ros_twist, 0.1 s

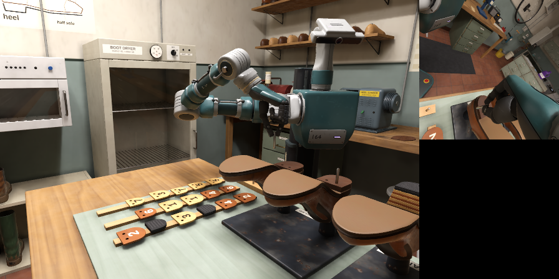R 347 -232 1054, 14 7 -99, 13 99 8, 0, tips 15 38 124, 17 55 125, 7 44 69, -10 41 61, -22 40 55. Base. Camera 1098 -396 1208, -97 -2 -23, -3 100 1

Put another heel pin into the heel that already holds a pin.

twist: {linear: {x: 0.129, y: 0.078, z: 0.005}, angular: {x: 0.00, y: 0.00, z: 0.00}}
gripper: {position: 0.000}
thumb: {thumb_x: 0.000, thumb_y: 0.000, thumb_z: 0.000}
index: {index_x: 0.000, index_y: 0.000, index_z: 0.000}
middle: {middle_x: 0.000, middle_y: 0.000, middle_z: 0.000}
ring: {ring_x: 0.000, ring_y: 0.000, ring_z: 0.000}
little: {little_x: 0.000, little_y: 0.000, little_z: 0.000}
cmd_vel: {linear: {x: 0.000, y: 0.000}, angular: {z: 0.00}}
